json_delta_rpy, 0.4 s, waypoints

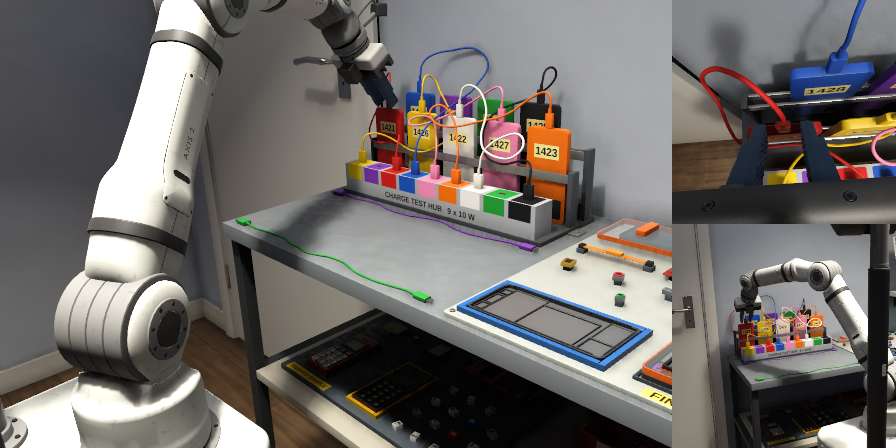R 738 226 961, 57 -5 -82, -8 -100 0, 28. Base. Camera -181 -621 1152, 63 70 -34, 72 -69 -7

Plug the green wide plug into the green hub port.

{"arm": {"position": {"x": -43.7, "y": 3.7, "z": 44.4}, "rotation": {"roll": 4.5, "pitch": 4.0, "yaw": -4.2}, "grip": 0.22}, "base": {"forward": 0.1, "left": 0.0, "turn_left": 0.0}}
